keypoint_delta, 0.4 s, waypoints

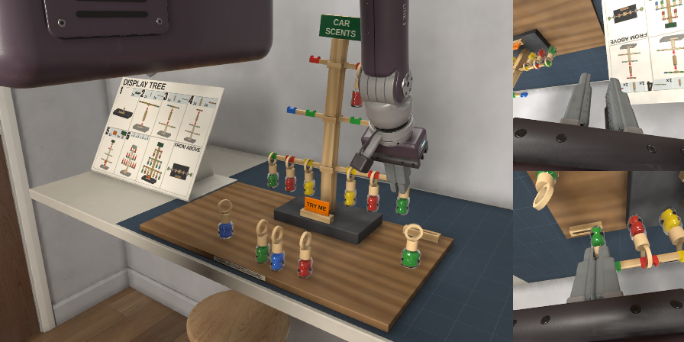R 257 287 762, 30 87 39, -80 0 61, 4. L -237 103 1017, 46 87 20, -39 0 92, 21. Base. Camera 432, 0 32 95, 100 1 0

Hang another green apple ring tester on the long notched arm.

R488507509496499503503499497 L500500500 B500500500
